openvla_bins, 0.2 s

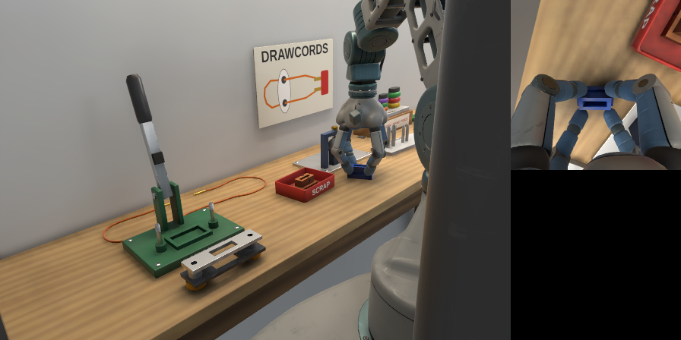R 244 -13 885, 7 93 35, -38 -30 87, 40, tips 0 -30 157, 30 0 157, 0 29 157, -30 0 157. Camera 1197, -7 -93 -35

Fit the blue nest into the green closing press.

128 128 128 128 128 128 51 128 130 128 126 128 128 128 126 128 131 128 128
